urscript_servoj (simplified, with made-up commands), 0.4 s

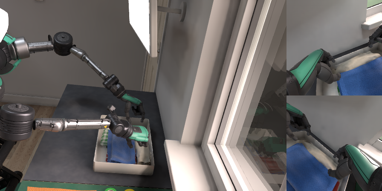R joints 101 28 -104 60 105 -28 9, 738 -84 97, 10 31 -95, 92 34 20, 28, tips 15 17 124, 15 77 125, 6 44 74, -10 40 66, -21 39 59. L joints 112 31 -121 73 69 -22 75, 732 103 97, 19 -36 -91, -98 -4 -19, 27, tips 15 -18 124, 15 -76 126, 7 -43 74, -10 -40 66, -21 -39 60. Torso joints 186. Base. Camera 631 -1060 808, 9 89 -44, 99 -4 13
right: servoj([1.7686, 0.4893, -1.8135, 1.0402, 1.8366, -0.4806, 0.1528])
right: rq_move(180)
right: set_thumb([0.015, 0.017, 0.124])
right: set_index([0.015, 0.077, 0.125])
right: set_middle([0.006, 0.044, 0.074])
right: set_ring([-0.010, 0.040, 0.066])
right: set_little([-0.021, 0.039, 0.059])
left: servoj([1.9556, 0.5330, -2.1155, 1.2823, 1.2006, -0.3879, 1.3013])
left: rq_move(183)
left: set_thumb([0.015, -0.018, 0.124])
left: set_index([0.015, -0.076, 0.126])
left: set_middle([0.007, -0.043, 0.074])
left: set_ring([-0.010, -0.040, 0.066])
left: set_little([-0.021, -0.039, 0.060])
set_torso([0.186])
set_base([0.000, 0.000, 0.0000])

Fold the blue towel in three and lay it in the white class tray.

right: servoj([1.9336, 0.5537, -1.9389, 1.2299, 1.7447, -0.4676, 0.4013])
right: rq_move(162)
right: set_thumb([0.015, 0.011, 0.124])
right: set_index([0.015, 0.083, 0.125])
left: servoj([2.0728, 0.6105, -2.1413, 1.4120, 1.2465, -0.4360, 1.2874])
left: rq_move(163)
left: set_thumb([0.015, -0.011, 0.124])
left: set_index([0.015, -0.083, 0.126])
left: set_little([-0.021, -0.039, 0.059])
set_base([0.000, 0.000, 0.0002])
